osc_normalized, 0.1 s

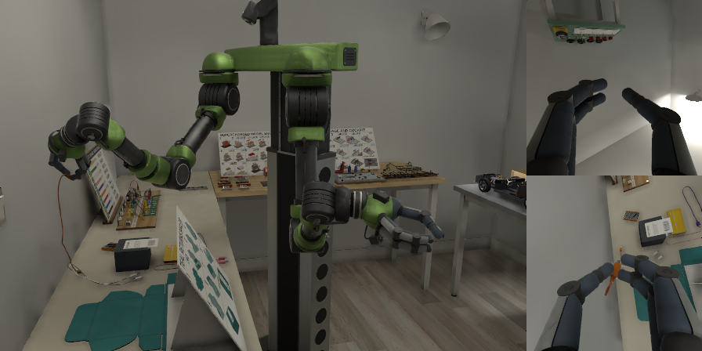R 650 -149 393, -17 -62 -77, -83 51 -22, 6, tips 0 -9 145, 12 18 147, -12 10 145. L 261 723 359, 0 98 -21, -97 5 23, 21, tips 0 20 145, 12 -18 146, -12 -19 146. Base. Camera 995 1099 672, -63 -74 -24, -76 65 -1

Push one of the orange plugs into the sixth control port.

[0.013, 0.022, 0.048, -0.020, -0.033, 0.017, 1.00, 0.000, 0.000, 0.000, 0.000, 0.000, 0.000, 0.000, 0.000, 0.000, 0.000, 0.000, 0.000, 0.000, 0.000, 0.000, 0.66, 0.000, 0.000, 0.000, 0.000, 0.000, 0.000, 0.000, 0.000, 0.000, 0.000, 0.000, 0.000]
